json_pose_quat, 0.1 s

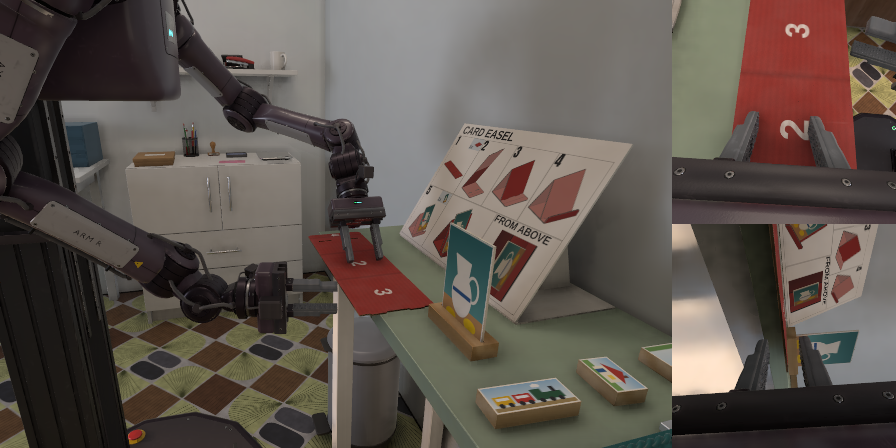R 362 -172 2, 97 -23 0, 0 0 100, 30. L 464 -43 19, 1 -65 -76, -100 -1 0, 50. Base. Camera 216 -767 328, 24 92 -30, 97 -25 1
{"right": {"position": [0.362, -0.172, 0.002], "rotation": [0.554, 0.554, 0.440, 0.439], "gripper": 0.030}, "left": {"position": [0.464, -0.043, 0.019], "rotation": [0.243, 0.666, -0.661, 0.245], "gripper": 0.050}, "base": [0.000, 0.000, 0.000]}

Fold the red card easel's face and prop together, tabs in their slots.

{"left": {"position": [0.461, -0.038, 0.031], "rotation": [0.246, 0.662, -0.663, 0.247]}}
